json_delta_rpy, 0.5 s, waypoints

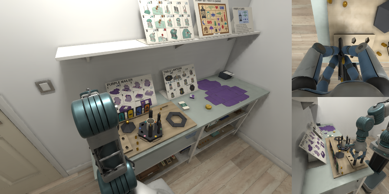R 518 13 144, 0 0 -100, -84 -54 1, 15, tips 0 -17 157, 18 0 157, 0 18 157, -16 0 158. Base. Camera 8 107 752, 63 -52 -58, -64 -77 0

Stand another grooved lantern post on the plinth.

{"arm": {"position": {"x": -0.7, "y": -3.7, "z": 32.2}, "rotation": {"roll": 0.2, "pitch": -0.1, "yaw": 1.0}, "grip": 0.00, "thumb": {"thumb_x": 0.0, "thumb_y": 16.3, "thumb_z": -9.1}, "index": {"index_x": -26.2, "index_y": 0.0, "index_z": -16.1}, "middle": {"middle_x": 0.0, "middle_y": -24.9, "middle_z": -15.2}, "ring": {"ring_x": 25.9, "ring_y": 0.0, "ring_z": -16.2}}, "base": {"forward": 0.1, "left": 0.0, "turn_left": 0.0}}
